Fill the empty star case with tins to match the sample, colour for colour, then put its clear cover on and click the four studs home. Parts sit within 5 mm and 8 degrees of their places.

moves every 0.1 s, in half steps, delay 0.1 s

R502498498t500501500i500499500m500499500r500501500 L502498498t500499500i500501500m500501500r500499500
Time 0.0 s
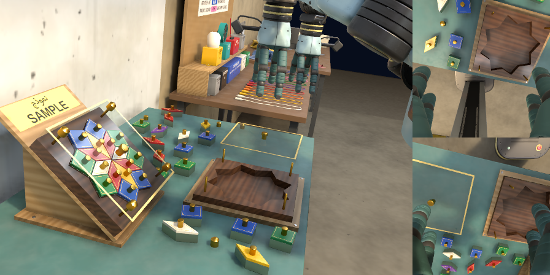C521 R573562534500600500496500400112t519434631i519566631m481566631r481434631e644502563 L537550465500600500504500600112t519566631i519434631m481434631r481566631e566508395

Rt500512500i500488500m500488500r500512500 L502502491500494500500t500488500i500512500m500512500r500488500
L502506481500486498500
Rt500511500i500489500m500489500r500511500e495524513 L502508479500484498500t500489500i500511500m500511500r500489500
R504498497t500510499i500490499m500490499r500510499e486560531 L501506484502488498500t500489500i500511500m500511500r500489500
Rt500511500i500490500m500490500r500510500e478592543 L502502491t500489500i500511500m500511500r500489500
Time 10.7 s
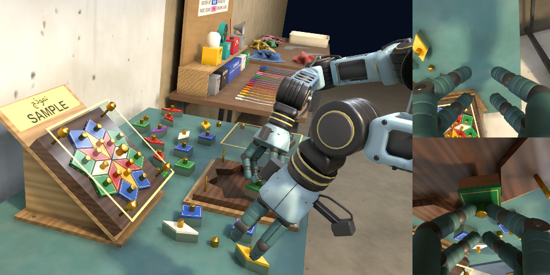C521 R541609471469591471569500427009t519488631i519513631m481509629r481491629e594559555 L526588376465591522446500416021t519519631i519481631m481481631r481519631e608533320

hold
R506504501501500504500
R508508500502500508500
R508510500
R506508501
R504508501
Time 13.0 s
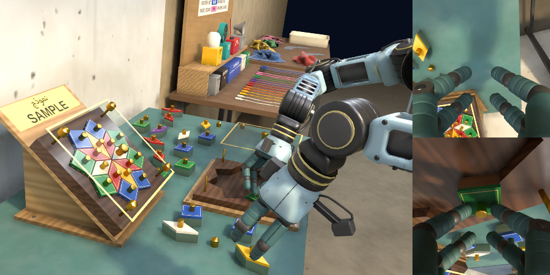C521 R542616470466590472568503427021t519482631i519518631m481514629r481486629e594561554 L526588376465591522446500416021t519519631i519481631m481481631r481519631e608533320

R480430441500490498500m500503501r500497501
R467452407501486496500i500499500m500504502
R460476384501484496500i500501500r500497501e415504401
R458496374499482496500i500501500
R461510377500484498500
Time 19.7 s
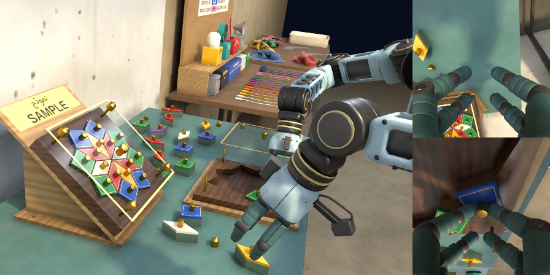C521 R557616477491591460598500479015t518485631i519516631m481511629r481488630e604557562 L526588376465591522446500416021t519519631i519481631m481481631r481519631e608532320

Rt500498500i500501500m500504501r500496501
Rm500504502
Rr500497501
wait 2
R502476502m500501500
R502450502e495478505
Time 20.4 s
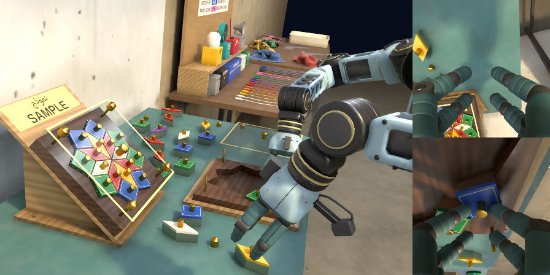C521 R557616477491591460598500479021t518481631i519519631m481518631r481482631e604557562 L526588376465591522446500416021t519519631i519481631m481481631r481519631e608532320

R502422502
R502410500
R502414500
R502428500
R502452500
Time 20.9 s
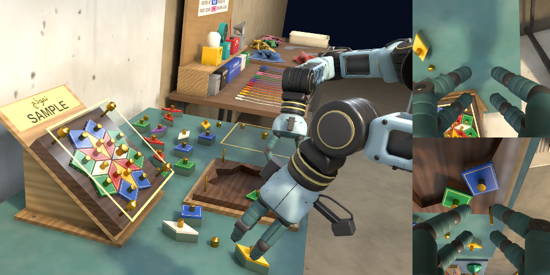C521 R557602477491591460598500479021t518481631i519519631m481518631r481482631e603552563 L526588376465591522446500416021t519519631i519481631m481481631r481519631e608533320

hold
hold
hold
hold
B501497502
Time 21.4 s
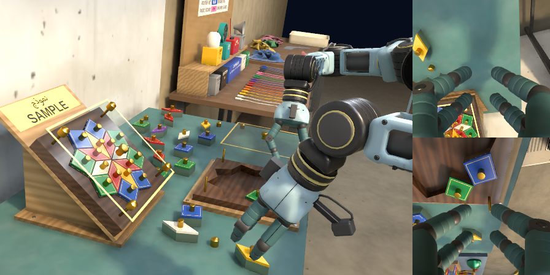C521 R557596477491591460598500479021t518481631i519519631m481518631r481482631e603550563 L526588376465591522446500416021t519519631i519481631m481481631r481519631e608533320

B503489508
B507477516
B511464524
B515453531
B518445537
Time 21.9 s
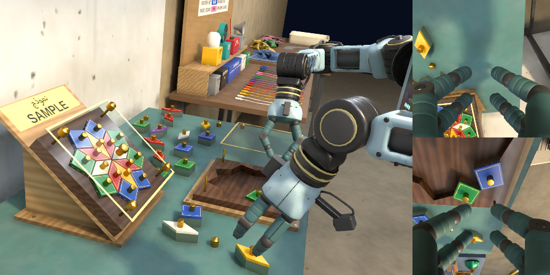C521 R553596482493591460599500484021t518481631i519519631m481518631r481482631e596550570 L527588380463591521451500413021t519519631i519481631m481481631r481519631e611532327

B520440541
B521437544
B521436544
B520438542
B518443539
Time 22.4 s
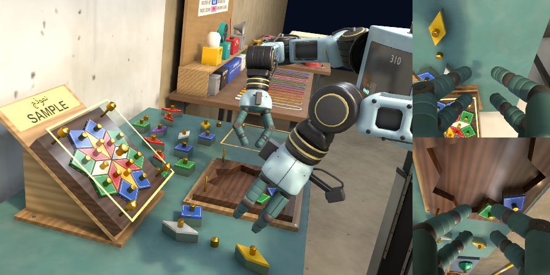C521 R538597500500591459600500499021t518481631i519519631m481518631r481482631e568550592 L528588395461591515464500407021t519519631i519481631m481481631r481519631e619533353

B516451534
B513461527
B509472519
B505484511
hold
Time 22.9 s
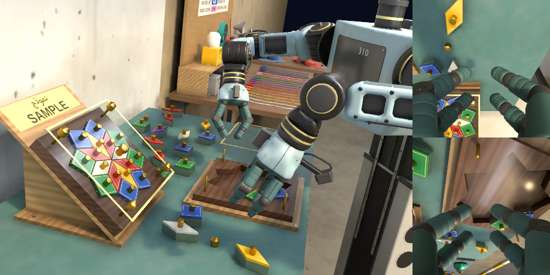C521 R526597510504591459600500509021t518481631i519519631m481518631r481482631e545550605 L526588405460591511474500403021t519519631i519481631m481481631r481519631e622533374

hold
hold
hold
hold
hold
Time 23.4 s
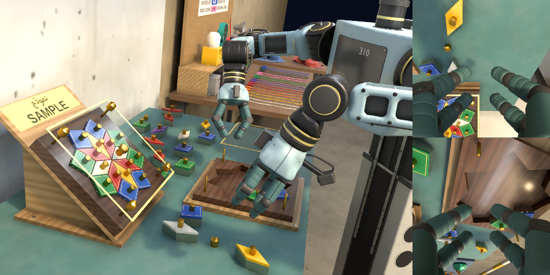C521 R526596509504591459600500510021t518481631i519519631m481518631r481482631e543550606 L527588404459591511474500403021t519519631i519481631m481481631r481519631e622533375

hold
hold
hold
hold
hold
R483502495504508501500
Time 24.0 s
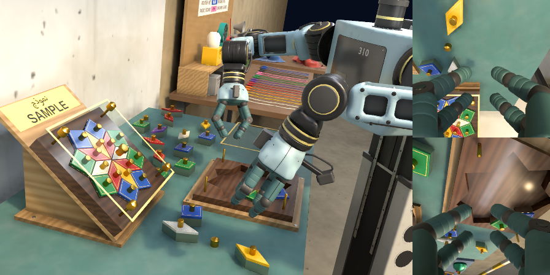C521 R526596510504591459600500510021t518481631i519519631m481518631r481482631e543550606 L527588405459591511474500403021t519519631i519481631m481481631r481519631e622533375

R463506489510516500500
R439512482516526501500
R424516477520532500500
R411518473522538500500
R407518472524540499500
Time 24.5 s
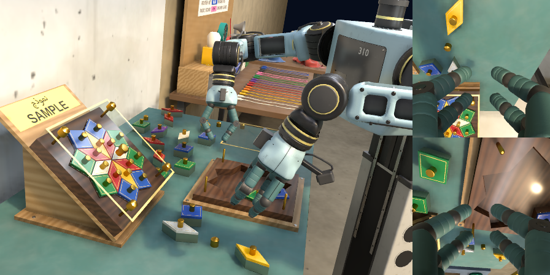C521 R516599507499595468600499495021t518481631i519519631m481518631r481482631e538552600 L527588405459591511474500403021t519519631i519481631m481481631r481519631e622533375

R405518472524540497500
R407518474524540497500
R405518474524540495500
R405522476524540495500
R412534477522538496500
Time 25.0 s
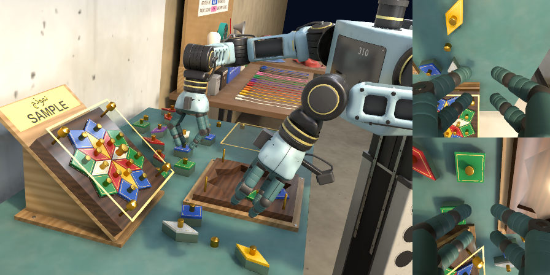C521 R495603501496599485595499468021t518481631i519519631m481518631r481482631e529553582 L527588405459591511474500403021t519519631i519481631m481481631r481519631e622533375

R423548481519534494500
R446558486514524497500
R468558494508514498500
R487542498
R496522503
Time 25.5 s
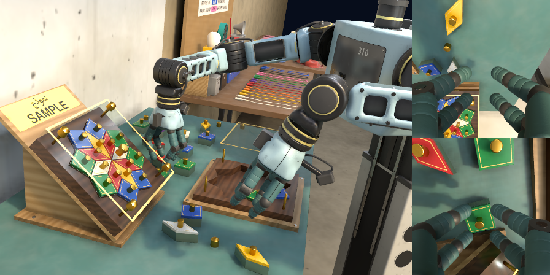C521 R483613498499600497587499450021t518481631i519519631m481518631r481482631e525555565 L527588404459591511474500403021t519519631i519481631m481481631r481519631e622533375

hold
hold
hold
R502510502
R502520502
R503528504
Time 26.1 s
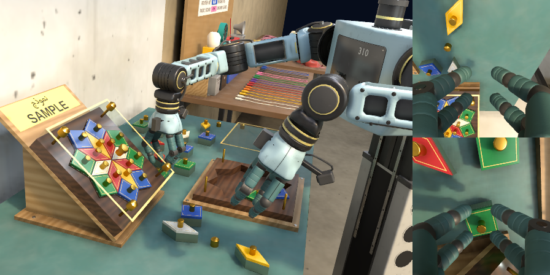C521 R482615498498600497587500450021t518481631i519519631m481518631r481482631e525556564 L527588405459591511474500403021t519519631i519481631m481481631r481519631e622533375

R503526504
R503518504
hold
hold
R500500502t500505500i500495500m500495500r500505500
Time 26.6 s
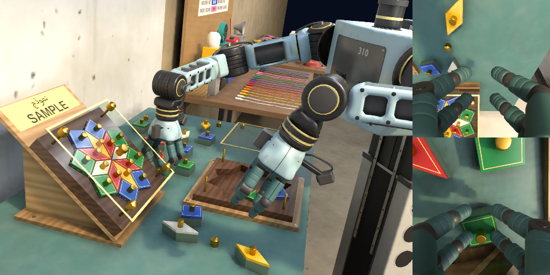C521 R482620498499600497587500450021t518481631i519519631m481518631r481482631e526558564 L527588405459591511474500403021t519519631i519481631m481481631r481519631e622533375

hold
Rt500505500i500495500m500495500
hold
Rt500504498i500494498m500495498r500505498
hold
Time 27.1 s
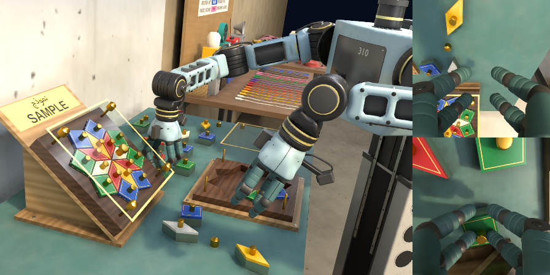C521 R482620498498600497587500450011t518487631i519514631m481514631r481486631e526558563 L527588405459591511474500403021t519519631i519481631m481481631r481519631e622533375

Rt500503499i500495498m500495498r500505498
hold
hold
hold
hold
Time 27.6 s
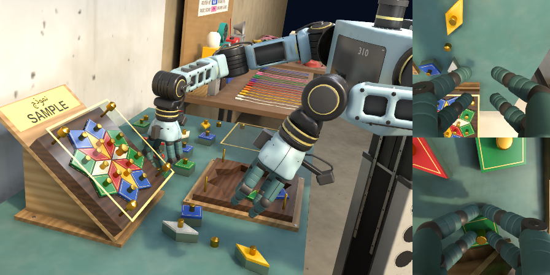C521 R482620498498600497587500450002t518490630i519509629m481513630r481487630e526558563 L527588405459591511474500403021t519519631i519481631m481481631r481519631e622533375

hold
R502494502
R502472502
R503446504
R504418509
R511402514
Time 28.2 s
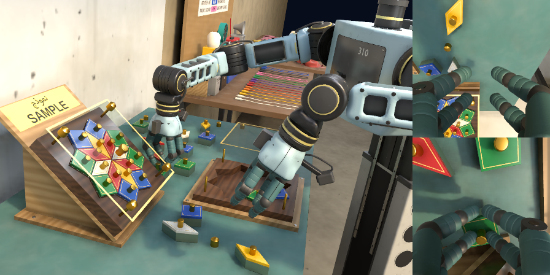C521 R482615498498600497587500450002t518490630i519508629m481513630r481487630e525556564 L527588405459591511474500403021t519519631i519481631m481481631r481519631e622533375

R531404522500496500500
R555416528500492500500
R588444521500484500500
R614472510502476498500
R633490490502470498500
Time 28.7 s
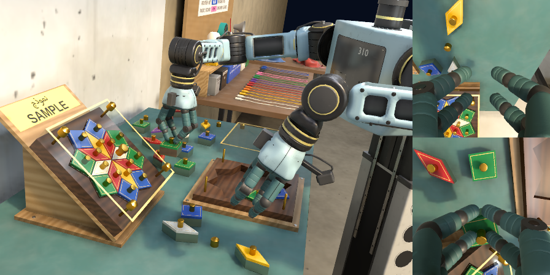C521 R492599502497600496589501455001t518490630i519508629m481513630r481487630e525550572 L527588405459591511474500403021t519519631i519481631m481481631r481519631e622533375

R635498471502468498500
R629500450500468498500e495504475
R619500431500470498500e490504449
R610504419500470498500
R599510415500472498500
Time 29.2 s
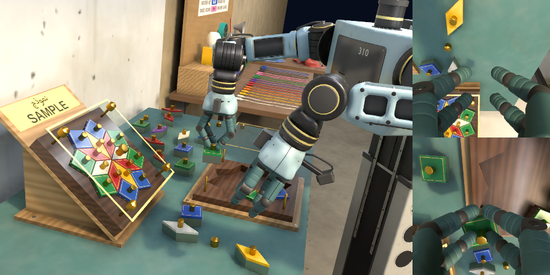C521 R518598493498600497597501475001t518490630i519508629m481513630r481487630e525552573 L527588405459591511474500403021t519519631i519481631m481481631r481519631e622533375

R574530434500478498500
R549550458
R525562481500494498500
R511560496
R504540501
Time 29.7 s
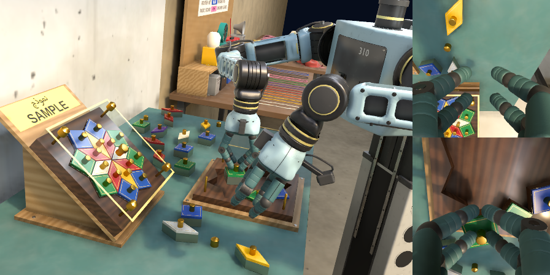C521 R530607482499600497599500487001t518490630i519508629m481513630r481487630e525556560 L527588404459591511474500403021t519519631i519481631m481481631r481519631e622532375

hold
R500506502
hold
hold
hold
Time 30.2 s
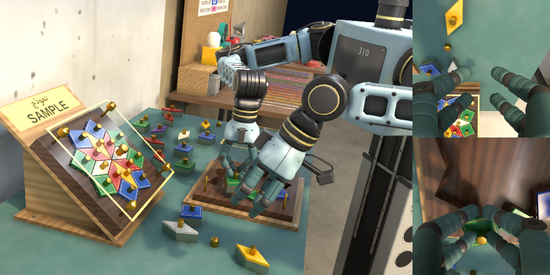C521 R530611482500600497599500487001t518490630i519508629m481513630r481487630e526558560 L527588405459591511474500403021t519519631i519481631m481481631r481519631e622533375

R501500504496500501500
hold
R501502504
R502504502498498502500
R502508502
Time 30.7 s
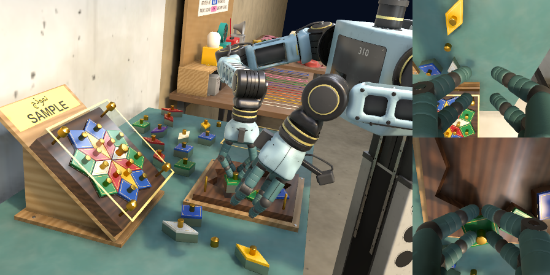C521 R530611482499600495599500487001t518490630i519508629m481513630r481487630e526558561 L527588405459591511474500403021t519519631i519481631m481481631r481519631e622533375

R502512502
R500520502
R500526502
R500528500
R500526498
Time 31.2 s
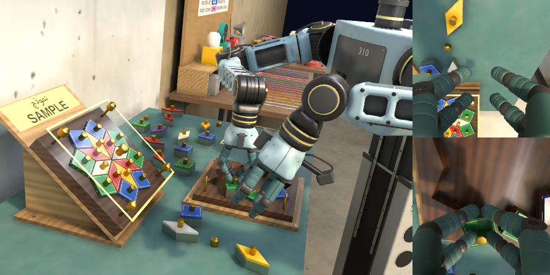C521 R530615482498600495599501488001t518490630i519508629m481513630r481487630e526559561 L527588405459591511474500403021t519519631i519481631m481481631r481519631e622533375

R500520498
R500514500
Rt500498500i500503500m500498499r500502499
Rt500494501i500507501m500503500r500498500
Rt500492501i500510502m500505501r500495501
